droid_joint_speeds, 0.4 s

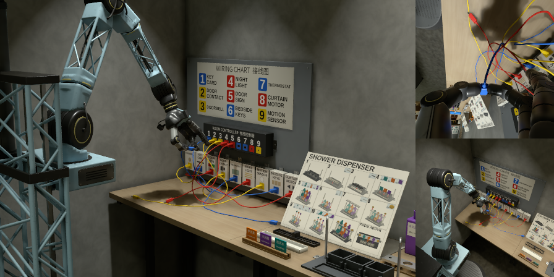R joints -21 24 -9 121 -38 40 30, 624 -4 238, 13 -44 -89, 97 23 3, 10, tips 0 -19 157, 30 95 176, 0 15 159, -30 94 177. Torso joints 511. Base. Camera -885 -1632 700, 69 70 -18, 71 -70 0

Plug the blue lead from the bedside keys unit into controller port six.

[0.22, -0.03, 0.05, 0.08, -0.32, -0.47, -0.68, 1.00, 0.000, 0.002, -0.002, 0.000, 0.000, 0.000, 0.000, 0.000, 0.000, 0.000, 0.000, 0.000, 0.000, 0.000, 0.000, 0.000]
